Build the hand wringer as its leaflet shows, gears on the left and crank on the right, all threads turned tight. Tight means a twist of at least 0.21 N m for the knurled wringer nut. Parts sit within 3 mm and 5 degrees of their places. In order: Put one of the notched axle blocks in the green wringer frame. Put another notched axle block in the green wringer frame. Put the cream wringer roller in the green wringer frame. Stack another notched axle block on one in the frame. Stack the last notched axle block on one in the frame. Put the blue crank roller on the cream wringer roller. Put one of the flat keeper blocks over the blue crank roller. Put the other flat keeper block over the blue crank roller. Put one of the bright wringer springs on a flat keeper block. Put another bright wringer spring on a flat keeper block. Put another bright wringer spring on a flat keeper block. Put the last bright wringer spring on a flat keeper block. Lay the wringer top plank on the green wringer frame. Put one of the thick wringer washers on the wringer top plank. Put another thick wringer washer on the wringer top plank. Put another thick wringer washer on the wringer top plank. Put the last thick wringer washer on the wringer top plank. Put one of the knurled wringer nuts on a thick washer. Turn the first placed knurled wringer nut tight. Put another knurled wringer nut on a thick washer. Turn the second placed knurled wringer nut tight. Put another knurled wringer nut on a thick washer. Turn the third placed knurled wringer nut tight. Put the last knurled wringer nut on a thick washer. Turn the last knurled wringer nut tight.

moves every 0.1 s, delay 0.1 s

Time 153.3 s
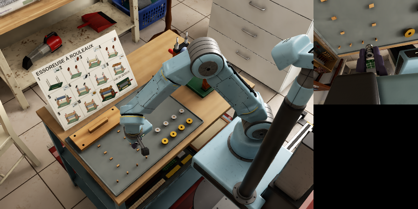C551 R482767413500600500574500567016e538657422

R533483539
R533483539
R533483539
R533483540
R532484538
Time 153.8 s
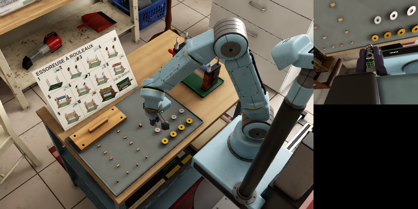C551 R500757435500600500574500567016e556647431

R532484539
R532484539
R533483539
R533483539
R533483539
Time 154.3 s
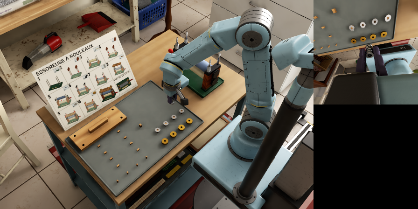C551 R518748456500600500574500567016e574641434

R533483539
R533484539
R533484539
R532483539
R533483539
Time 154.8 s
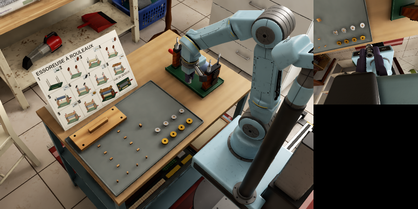C551 R536739477500600500574500567016e585639433

R532484539
R532484539
R533484539
R533485540
R533487539
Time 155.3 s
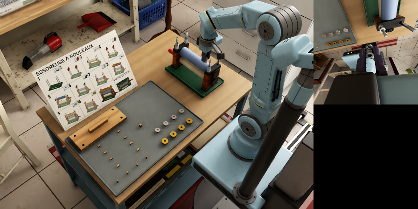C551 R554730498500600500574500567016e589639436

R531494537
R527502532
R518509522
R510513512
R504511504501500500500
